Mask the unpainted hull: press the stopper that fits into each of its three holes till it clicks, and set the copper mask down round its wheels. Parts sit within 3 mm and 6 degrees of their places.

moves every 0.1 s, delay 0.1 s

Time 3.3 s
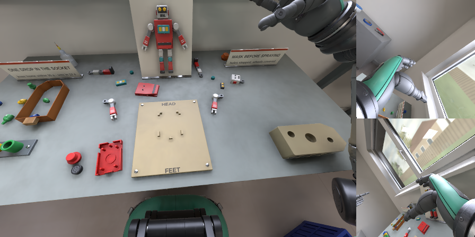C558 R536515324401504485485457589096t515488623i521606624m504606625r487607622l472604602e607579248 L402475286444504583583505556096t515512623i521394624m504394625r487393622l472396602e403477194 E498536

hold
R500496499e497499501 L500496498e501496498
R500487498501500500500e491495501 L500488497501500500500e504487495
R500477496e486487501 L500479495e506474492
R500471496501500500500e485480501 L500472495501500500500e507465492
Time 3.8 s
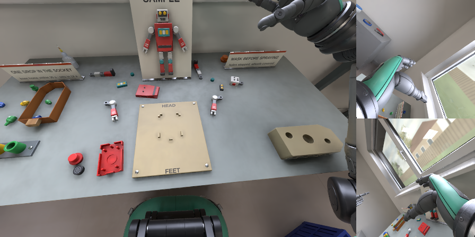C557 R536514325401504485485456589096t515488623i521606624m504606625r487607622l472604602e606581249 L402474287444503583583504556096t515512623i521394624m504394625r487393622l472396602e403478194 E498536

R500470498e486476500 L500470497e508462493
R500474500e488476499 L500474500e507463496
R500477501e490476497 L500477502e506465498
R500481501e490477496 L500479502e504466499
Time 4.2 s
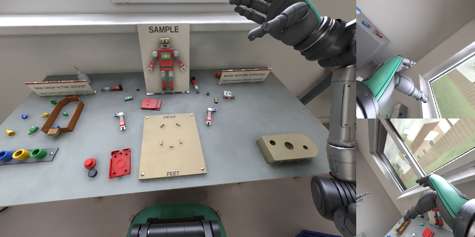C553 R536516331401504485485456588096t515488623i521606624m504606625r487607622l472604602e600585257 L401477293443502582582504557096t515512623i521394624m504394625r487393622l472396602e406478198 E498536

R500481501e490477496 L500480501e505466500
R500483502e489478496 L500482502e505466500
R500487502499500500500e488480494 L500486503499500500500e505466502
R500495503e489488495 L500494504e504476504
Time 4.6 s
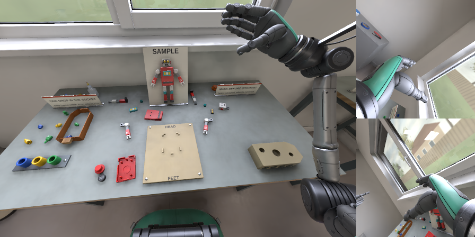C550 R536521337401504485485456588096t515488623i521606624m504606625r487607622l472604602e596588261 L401481299443502582582504557096t515512623i521394624m504394625r487393622l472396602e408476203 E498536

R500501502e494496498 L500500503
Re498502500
hold
hold
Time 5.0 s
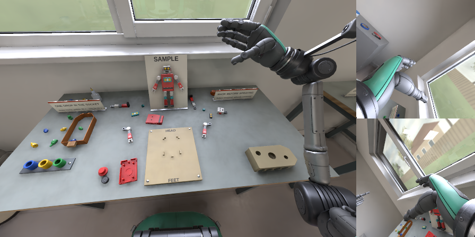C549 R535525340401504485485457589096t515488623i521606624m504606625r487607622l472604602e593589261 L401485302443503582582505557096t515512623i521394624m504394625r487393622l472396602e409474206 E498536

hold
B499501499
B498504497
B496510493
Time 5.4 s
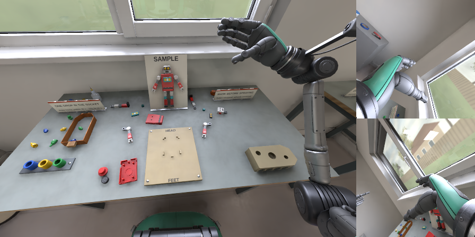C549 R535525340401504485485457589096t515488623i521606624m504606625r487607622l472604602e593589262 L401484302443503582582504557096t515512623i521394624m504394625r487393622l472396602e409474206 E498536

B493517488
B490524483
B488530478
B486535474
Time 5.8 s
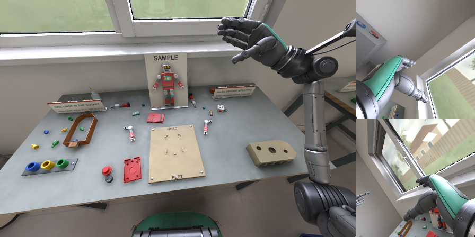C549 R535525340401504485485457589096t515488623i521606624m504606625r487607622l472604602e594589263 L401484302443503582582504557096t515512623i521394624m504394625r487393622l472396602e410474206 E498536

B484540471
B483544468
B481548465
B480552463
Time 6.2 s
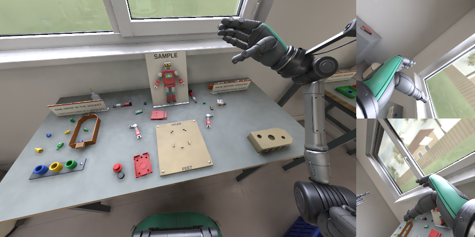C549 R535524340401504485485457589096t515488623i521606624m504606625r487607622l472604602e594589264 L401484302443503582582504557096t515512623i521394624m504394625r487393622l472396602e411474206 E498536

B479554461
B479556460
B479556459
B479556460
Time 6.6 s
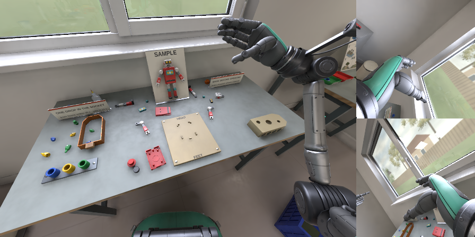C549 R535524340401504485485457589096t515488623i521606624m504606625r487607622l472604602e595589264 L401484302443503582582504557096t515512623i521394624m504394625r487393622l472396602e412474206 E498536

L500500500 B479555460
B479553462
B480551463
B481548466
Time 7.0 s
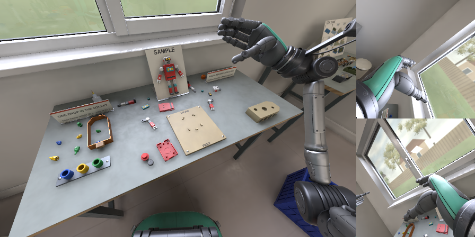C549 R535524340401504485485457589096t515488623i521606624m504606625r487607622l472604602e593589262 L401484302443503582582504557096t515512623i521394624m504394625r487393622l472396602e409474206 E498536

B483544468
B485539472
B487534475
B488528479
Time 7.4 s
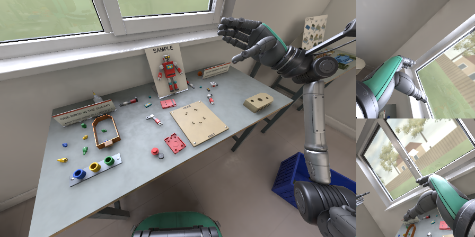C549 R535524340401504485485457589096t515488623i521606624m504606625r487607622l472604602e595589263 L401484302443503582582504557096t515512623i521394624m504394625r487393622l472396602e411474206 E498536

B491522484
B493516489
B496510493
hold
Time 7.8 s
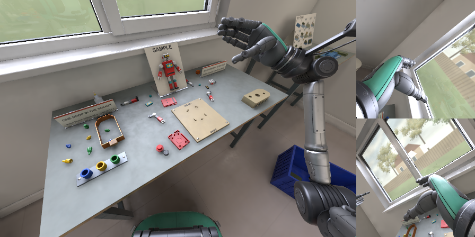C549 R535524340401504485485457589096t515488623i521606624m504606625r487607622l472604602e594589262 L401484302443503582582504557096t515512623i521394624m504394625r487393622l472396602e410474206 E498536

hold
hold
hold
hold
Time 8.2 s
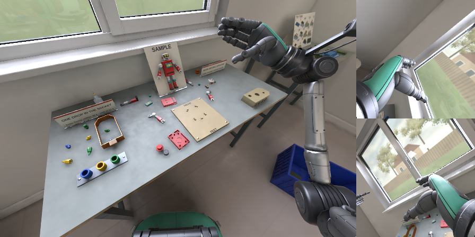C549 R535524340401504485485457589096t515488623i521606624m504606625r487607622l472604602e593589261 L401484302443503582582505557096t515512623i521394624m504394625r487393622l472396602e409474206 E498536

hold
Ri499500500m500496500
Ri497500500m500476497r500484501l500495502
Ri496500500m501450480r500456492l502471507
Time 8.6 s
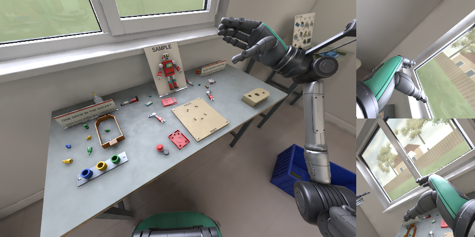C549 R535524340401504485485457589096t515488623i520606624m504603625r487606622l472604602e593589262 L401484302443503582582504557096t515512623i521394624m504394625r487393622l472396602e409474206 E498536

Ri495500500m502446456r502438465l506442491
Rm502467457r503454448l507442463
Rm501489475l505469455
Rm500497493l501494468
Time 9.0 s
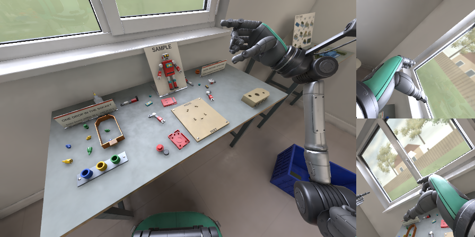C549 R535524340401504485485457589072t515488623i515605624m506545581r490540579l479539581e593589262 L401484302443503582582504557096t515512623i521394624m504394625r487393622l472396602e409474206 E498536

Rm500499495
Rr500500495l500500495
Rl500500498
Rr500500498
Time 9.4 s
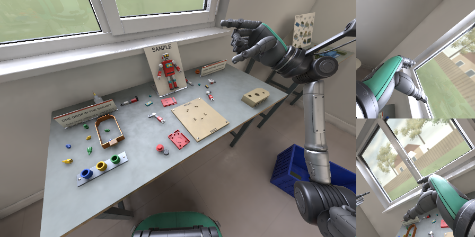C549 R535524340401504485485457589072t515488623i515605624m506544575r490540567l479539560e593589262 L401484302443503582582504557096t515512623i521394624m504394625r487393622l472396602e409474206 E498536

R498501500499500499500r500500499
R491505499498498497500
R480512497495496494500e497500503
R468520495491495490500e494501505
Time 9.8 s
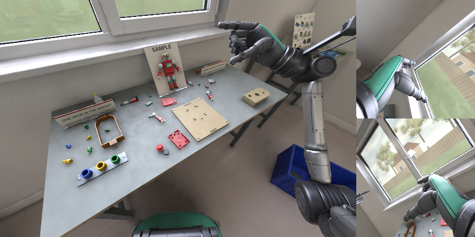C549 R533526339402506483482459589072t515488623i515605624m506544574r490540566l479539560e593589262 L401484302443503582582504557096t515512623i521394624m504394625r487393622l472396602e409474206 E498536

R457529493488494486500e493500506
R450537489486493482500e494499508
R446543486484494478500e493498509
R445550483482497475500e492498510
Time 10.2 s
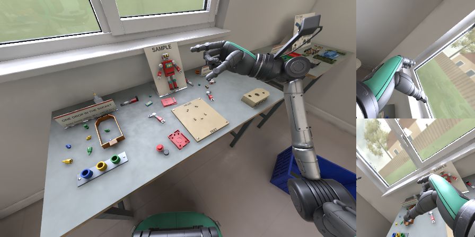C549 R516539335406522473468479592072t515488623i515605624m506544574r490540566l479539560e591589264 L401484302443503582582504557096t515512623i521394624m504394625r487393622l472396602e409474206 E498536

R446554480481500472500e491497511
R451557478482504470500e490497512
R457556477485509470500e490496513
R465554478488514470500e490496512
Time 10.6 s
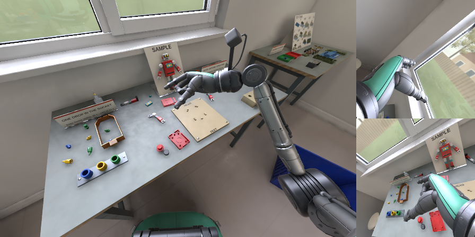C549 R496562327420548465469516594072t515488623i515605624m506544574r490540566l479539560e587588268 L401484302443503582582504557096t515512623i521394624m504394625r487393622l472396602e409474206 E498536

R473549480492518472500e489496512
R481541483497521475500e488495512
R487533485502524479500e489496512
R492524487507526483500e490495511
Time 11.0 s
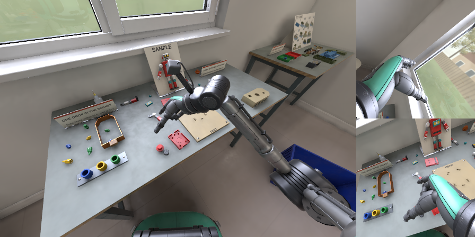C549 R486582320434572478502530595072t515488623i515605624m506544574r490540566l479539560e583587273 L401484302443503582582504557096t515512623i521394624m504394625r487393622l472396602e409474206 E498536

R496515488510526488500e490495510
R499506489512524494500e491495509
R500501489513521498500e493497508
R501497490514519501500e493497507
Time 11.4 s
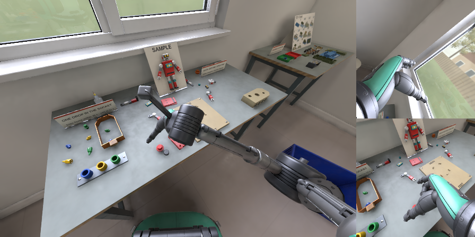C549 R485588316442581511538515591072t515488623i515605624m506544574r490540566l479539560e579585277 L401484302443503582582504557096t515512623i521394624m504394625r487393622l472396602e409474206 E498536

R502494491513516503500e494497505
R502493492511513504500e495497504
R502493493508509504500e496498503
R501495495506506503500e497498502
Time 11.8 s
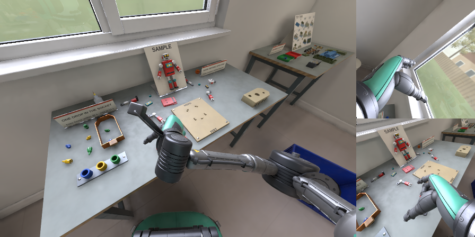C549 R486585314444575536556502583072t515488623i515605624m506544574r490540566l479539560e577584279 L401484302443503582582504557096t515512623i521394624m504394625r487393622l472396602e409474206 E498536

R501498497
R500499499
R500500500500500500500
hold
hold
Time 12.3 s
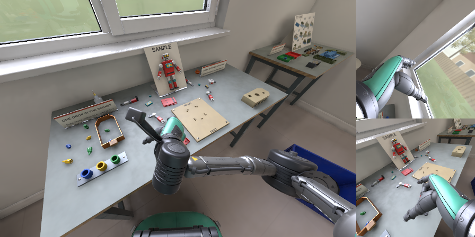C549 R486584313444572541559500581072t515488623i515605624m506544574r490540566l479539560e576584279 L401484302443503582582504557096t515512623i521394624m504394625r487393622l472396602e409474206 E498536

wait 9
R505508494t500503501i500491502
R510517488t500508502i500486502
R515526482t500511501i500484501
R517529481t500512500i500488500e524505483
